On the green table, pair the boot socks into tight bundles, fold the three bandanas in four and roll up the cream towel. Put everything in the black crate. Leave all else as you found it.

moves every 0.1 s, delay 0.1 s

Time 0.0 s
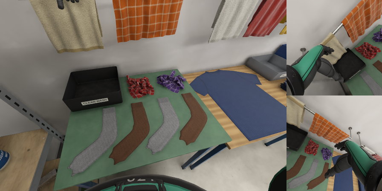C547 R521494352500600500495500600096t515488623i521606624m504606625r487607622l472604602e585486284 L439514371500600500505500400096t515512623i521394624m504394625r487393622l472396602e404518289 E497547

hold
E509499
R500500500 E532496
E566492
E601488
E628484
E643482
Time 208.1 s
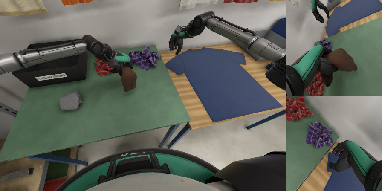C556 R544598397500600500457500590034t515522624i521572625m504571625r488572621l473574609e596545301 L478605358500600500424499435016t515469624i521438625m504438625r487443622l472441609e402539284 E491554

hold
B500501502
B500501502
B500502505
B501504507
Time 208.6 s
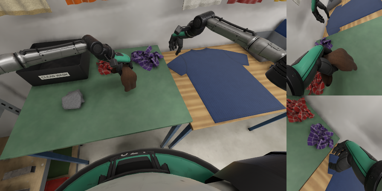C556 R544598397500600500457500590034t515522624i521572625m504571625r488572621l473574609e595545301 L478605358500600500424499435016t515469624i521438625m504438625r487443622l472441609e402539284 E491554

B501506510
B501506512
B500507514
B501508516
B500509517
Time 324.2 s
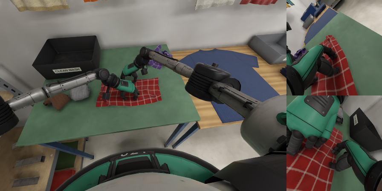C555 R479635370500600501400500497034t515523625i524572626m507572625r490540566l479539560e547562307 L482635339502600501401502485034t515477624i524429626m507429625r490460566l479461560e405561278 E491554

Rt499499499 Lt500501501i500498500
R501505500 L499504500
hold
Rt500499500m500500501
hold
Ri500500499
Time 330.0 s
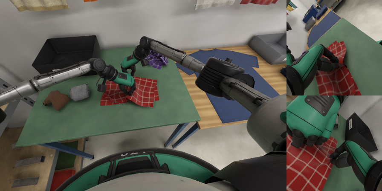C555 R479621369499600501400499497000t514536625i523548625m506549626r490542558l478541552e555559309 L482621338501600501401502485000t515462625i524451625m507450626r490458557l478458552e401556277 E491554

L500500500
hold
hold
R500502500 L501502500
R500505500 L501505500
R500509500 L500509499
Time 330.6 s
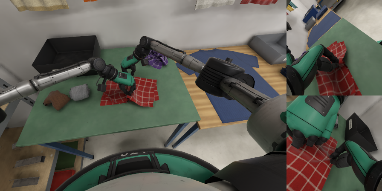C555 R479621369499600501400499497000t514536625i523548625m506549626r490542558l478541552e555559309 L482622339501600501401502485000t515462625i524451625m507450626r490458557l478458552e401556277 E491554

R500512500 L500511499
R500514499 L500513500
R500514499 L500514500499499500500
R501514500 L500515500e504503501
R501514500499500500500 L500515500
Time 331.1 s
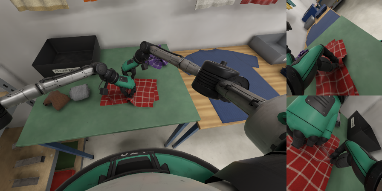C555 R479628369499600500400499497000t514536625i523548625m506549626r490542558l478541552e552561308 L482628338502600500401502484000t515462625i524451625m507450626r490458557l478458552e403558277 E491554

R500513500 L500512500
R500512500 L500512500
R500509500 L500508500
R500507500 L500506500
hold
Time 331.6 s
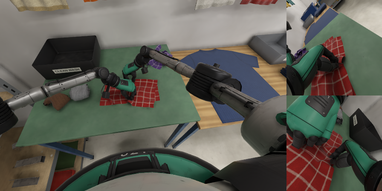C555 R479634369499600499400499497000t514536625i523548625m506549625r490542558l478541552e548562307 L482634339502600500401502484000t515462625i524451625m507450626r490458557l478458552e405561278 E491554

R500501500
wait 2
Rt501508498i501502501m500500499 Lt501493498i500499500m499501499r500500501
Rt501489501i503521504m501519503r500499502l500500502 Lt500512501i502481503m500482502r500501504l501502502
Rt501468501i503542503m501541502r500498506l501498506 Lt500533500i504462502m500467501l500501503
Rt500460500i500543500m500543500r500499504l500499504 Lt500541499i500458499m500458499r500501507l501502506
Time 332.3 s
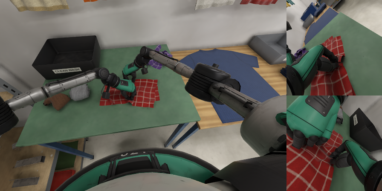C555 R479634369500600499400500497001t515536625i524552626m506553626r490542558l478541553e547562307 L482634339501600500401501484000t515462625i524447626m507447626r490459559l479459553e405561278 E491554

Rt500470498i499531497m499532497 L500500500t500531498i499472498m499469497l500501505
Rt500480496i497522494m499518496r500500502l500500502 Lt500516498i497486498m499482498
Ri499517495m500506498r500499504l501499503 Lt500505499m500494499r500500502
Rt500498499i500507497m501500500 Li499498499m500499500
Rt500505501i501500500m500497501
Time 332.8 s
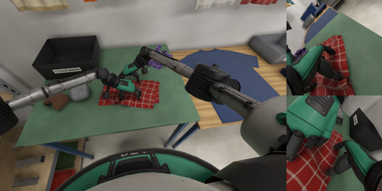C555 R479634369500600499400499497090t515494624i523599625m506600624r490541564l478539558e547562307 L482634339501600500401501484085t515503624i524404626m506403625r490460566l478461559e405561277 E491554

Rt500510502i500495502m500495501r500500499l500500499 L500500500
Ri500496501r500500497l500500497 L500501500
Rt500504500
Rt499500500r500500497
Rt500499500r500501499l500501499
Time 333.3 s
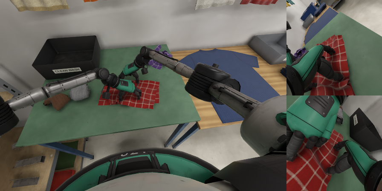C555 R479634369500600499400500497077t515503625i523597626m506594625r490540563l479539557e547562307 L482635339501600500401501484085t515503624i524404625m506403625r490460566l478461559e405561277 E491554

Rt500499500 L500501499
hold
Rr500500501l500500501 L500501500
Rt500499500 Lt500500501
Rr500500501
Rr500500501l501500501
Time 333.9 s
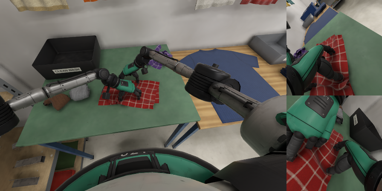C555 R479634369499600499400499497078t515502625i523597626m506594625r490541563l478540557e547562307 L482635339501600500401501484085t515504624i524404625m506403625r490460566l478461559e405561277 E491554

L500501500t500499500
Lt500501500i500502500
Rr500500501 L500500499t500496501i500504501m500503500r500500499l501500499
Lt500494501i500505501m500504500r500500497l501500497
L500501500
L500501500500500500500r500500497
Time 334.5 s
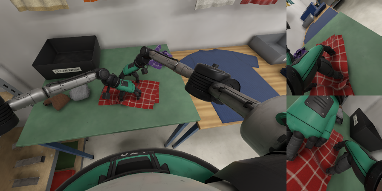C555 R479634369499600499400499497079t515501625i523597626m506594625r490541565l479540558e547562307 L482635339501600500401501484079t515501626i524408626m506406625r490460564l479461557e405561277 E491554

Lm500501500r500500497l500500498
L500500500t500499500l500500498
Lt500500499i500499500m500499500r500499498l500499498
Lt500501499l500499500
Lr500499500
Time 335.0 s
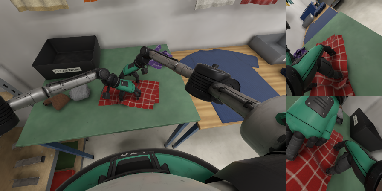C555 R479634369499600499400499497079t515501625i523597626m506594625r490541565l479540558e547562307 L482635339501600500401501484077t515500625i524408626m506407625r490459561l479460554e405561278 E491554

Li500500499r500500502l500500502
hold
Lm500501500r500500502l501501502
L500501500
Li500501500r500500501
Lm500501500l500500501
R500500500 L500501499r500500501
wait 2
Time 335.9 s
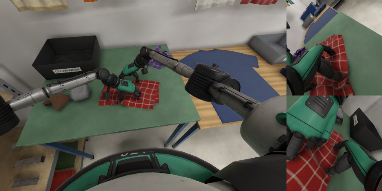C555 R479634369500600499400499497079t515501625i523597626m506594625r490541565l479540558e547562307 L482635339501600500401501484078t515501625i524409625m506407625r490459564l479461558e405561278 E491554

L500500500
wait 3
Ll500500501
L500501500
hold
hold
L500500500t500499500
hold
hold
Lm500501500
hold
hold
Li500501500
L500501500
hold
L500500499
hold
hold
L500501500
hold
L500500500
hold
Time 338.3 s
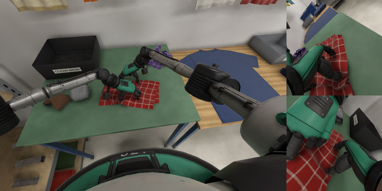C555 R479634369499600499400499497079t515501625i523597626m506594625r490541565l479540558e547562307 L482635339501600500401501484077t515501624i524410625m506408625r490459564l478461559e405561277 E491554

hold
hold
hold
L500501500
hold
L500500500m500501500
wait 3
Lt500499500
L500501500
hold
hold
L500500500i500501500
Lt500498500
hold
Lm500501500
Li500501500
Lt500499500m500502500
R500499500 L500499499
R500495500 L500495499
R500489500 L500490500t500498500i500501500
R500483500 L500483500m500501500
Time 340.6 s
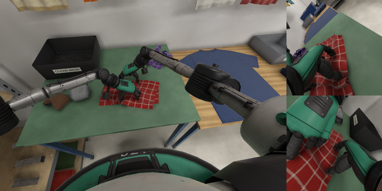C555 R479634369499600499400499497079t515501625i523597626m506594625r490541565l479540558e547562307 L482635338501600500401501484073t515499624i524411625m506410625r490459564l478461559e405561277 E491554

R501479500t500495500m500503500r500500502l500500501 L500478500t500503500i500493500m500494500r500500502l500500501
R500477499500500501500 L501477500t500505500i500491500m500493500
R500478499 L501478500r500501501
R500482500l500499501 L500483500
R500488500 L499488500l501500500
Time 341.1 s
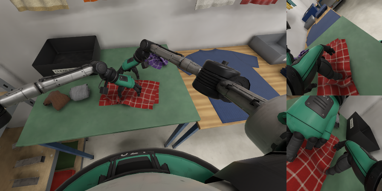C555 R479624369499600500400499497085t515497625i523597626m507597626r491541566l479540559e553560308 L482625339501600500401501484083t515502624i524404625m506404625r490459566l478461560e402557278 E491554

R500494500 L500494500
R500498500
hold
L500499500
hold
R504499498500501500500t500503500i500496500m500495500 L497498499500499500500t500493500i500506500m500506500
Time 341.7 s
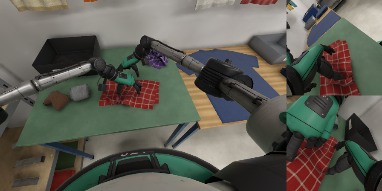C555 R479621369499600500400499497085t515496625i523597626m507597625r491541566l479539560e554559309 L482622339501600500401501484084t515503624i524403625m506404625r490460566l479461560e402556278 E491554

R511497494500504500500t500509500i500491500m500489500 L492497498500496500500t500488500i500512500m500512500
R521496489500508499500t500509500i500490500m500488500 L485494497500493500500t500487500i500512500m500512500
R530495484500511499500t500508499i500490499m500488499 L479492496500490501500t500488500i500512500m500512500
R535495479500514499500t500508499i500490499m500488499e558501486 L475491495500487501500t500489500i500512500m500512500e477488484
R537495474500517500500t500508499i500489500m500488500 L472491494500484501500t500490500i500511500m500511500
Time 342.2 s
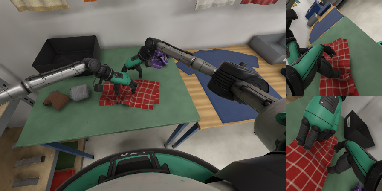C556 R486619366500600500400500507064t515506625i523586626m506584625r491541566l479539560e568561306 L477619338501600500403501476057t515489624i523417625m506417625r490460566l479461560e397554274 E491554

R534497470499518500500t500510500i500490501m500496501 L470493494500483500500t500497500i500501500m500501500l500500499
R529498469499518500500t500510500i500495500m500496500 L471495494500483500500t500501500i500501500m500501500l500501500
R524500467499518500500t500501500i500499500 L472498493500483500500t500498500i500502500m500502500l500501500
R521502466500518500500t500504499i500497499m500495499r500500498l500501498 L474499494500482500500i500503500m500503500l501500500
R518504463500518500500t500502500i500499500m500499500r499500500l500501500 L474500494500482500500t500498500l500499500
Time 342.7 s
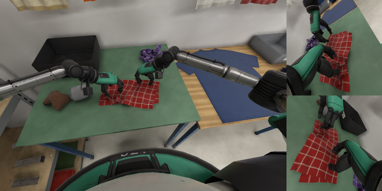C556 R503617351500600500407500537040t515519624i523574625m506573625r491541567l479539560e594560296 L462616335500600500414500449042t515482624i524425625m506426625r490460566l479461560e386549263 E491554

R515506462499518500500t500503500i500498500r500500499 L476501495500482500500t500498500i500501500m500501500
R511508463499517500500t500506500i500497500m500498500r500500498l500500499 L479502495500483500500t501494499i500503499m500503499r500499498l500500499
R508508466499515500500t500501500i500499500m500500501r500499500l500499500 L482502496500485500500t500498500i500501500m500501500r500499500l500501500
R504507472500512500500i500501500m500501500r500500501 L486502497500488501500t500501500r500500501
R502506479500509500500m500502500 L490502497500491501500m500499501l500500501
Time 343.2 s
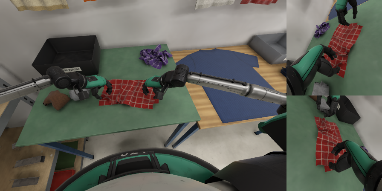C555 R510621333500600500422500563032t515523624i523570625m506570625r490540565l478539558e606560284 L451617332500600500433501426032t515476624i523429625m506429625r490459565l479461559e380547253 E491554

R500504487499506500500 L494502498500494500500t500501500
R500502494
hold
hold
hold
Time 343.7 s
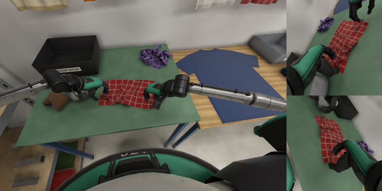C556 R510622327500600500429500570036t515521624i523572625m506572625r490540566l478539559e607561281 L448617331500600500440501420036t515479624i524428625m506428626r490460566l479461560e379547251 E491554

R500500501500501500500 L501500502499503500500
R499501501501502500500 L502501505499506500500
R497502503501504500500 L503503509500510500500
R496504504501505500500 L503506511501513500500e506500513
R496506505500506500500 L504509513500515500500
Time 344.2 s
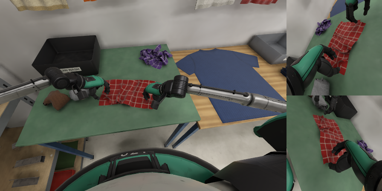C555 R510623328500600500431500573036t515521624i523572625m506572625r490540566l478539559e607562281 L449618334500600500433500426036t515479624i524428625m506428626r490460566l479461560e380547253 E491554

R496509504500506500500 L504512514500516500500
R495512504501506500500 L505518513500515500500
R496515504501505500500 L505521512500514500500
R498516503500504500500 L504522508500510500500
R499515502 L503520505501506500500
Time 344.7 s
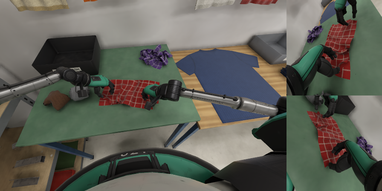C555 R508629330500600501439499579036t515521624i523572625m506572625r490540566l478539559e603567281 L451627340500600500416500446035t515479624i524428625m506428626r490460566l479461560e386551262 E491554

R499512500500501500500 L502517502
R500508500 L501511502
R500504500e500499501 L500506501500500500500
hold
hold
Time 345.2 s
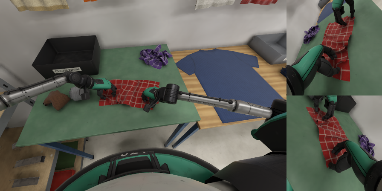C555 R507634330500600501440499580036t515521624i523572625m506572625r490540566l478539559e601570281 L452633342500600500414500449035t515479624i524428625m506428626r490460566l479461560e389555264 E491554

R500500500
hold
R500500500 L500500499
R500502500 L500501499
R500503500 L500502500
R500503500 L500503500
R500503500 L501503500
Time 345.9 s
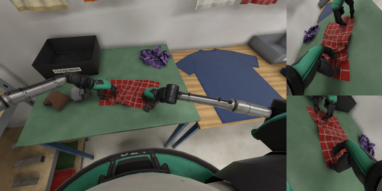C555 R507634331500600501440499580036t515521624i523572625m506572625r490540566l478539559e601570281 L452634341500600500414500449035t515479624i524428625m506428626r490460566l479461560e389555264 E491554

L500503500
L500503500
L500503500
Ri501501500 L500503500
Li500499500m500499500
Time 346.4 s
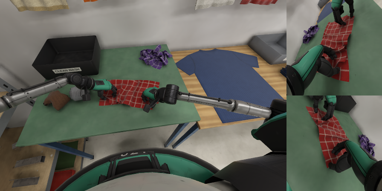C555 R507635331500600501440499580036t515521624i524572625m506572625r490540566l478539559e601570281 L452635342500600500414500449035t515479624i523429625m506428625r490460566l479461560e389556265 E491554

Rt500500501m500501501
hold
Ri500500501 Lm500499500
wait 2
R500503500499500499500 Lt500500501
hold
Ri500500499 Li501498501
Rt500500499m499501500 Li500499500
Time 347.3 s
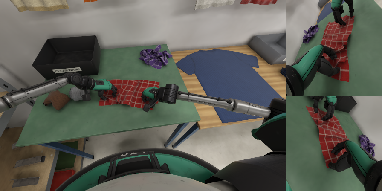C555 R507634331500600501440500580036t515521625i524572626m506572626r490540566l478539559e601570282 L452635342500600500414500449036t515478625i524427625m506427625r490460566l479461560e389556265 E491554

hold
Ri500501500
Lt500501500i500501500
hold
hold
Rm501501501 Lt500501499
Ri500501501 L499503500499500500500
R501503500500501500500 L500503500499500501500
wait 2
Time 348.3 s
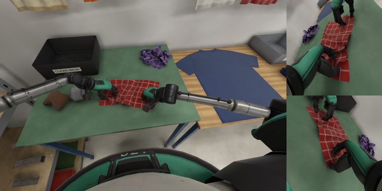C555 R507634331500600501440499580036t515521624i524572625m506572625r490540566l478539559e601570282 L452635342500600500414499449036t515479624i524428625m506427625r490460566l479461560e390556265 E491554

L499503500t500495500i500502500m500502500r500500498l500500499
Lt501493499i500503499m500503499r500500497l501500497
hold
Li500503500m500502500r500500497l501499497
Lt500500501i500501501r500500497l500500497
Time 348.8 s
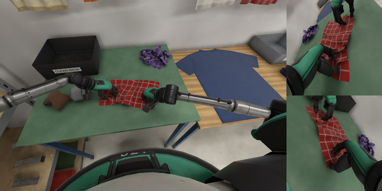C555 R507634331500600501440499580036t515521624i524572626m506572625r490540566l478539559e601570281 L452635342499600500414499449028t516474623i524431624m506430624r490460564l479461557e390556265 E491554

Lt500502501i500500501l500499498
L499503499r500499499
Rm500502500 Li500501500m500501500l500500501
R501503500500500500500 Lr500499501
L499504499500500500500r500500502l500500502
hold
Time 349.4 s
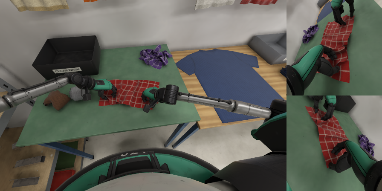C555 R507634331499600502440498580036t515521624i524572626m506573625r490540566l478539559e601570281 L452635342499600500414500449028t515475624i524432625m506432625r490459561l479460556e390556265 E491554

Lr500500502
Rt500500501 Lt500501500l500500501
Ri500501500m499500500 Lm500499500
hold
Rm500499500 Lr500500501
hold
Ll501501501
Rt500502500i500499500m500499500
Rt500506500i500495500m500495500 Lt500496500i500502500m500502500r500500499l501500500
Ri500494500 Lt500494500i500503500m500503500r499500497l500500497
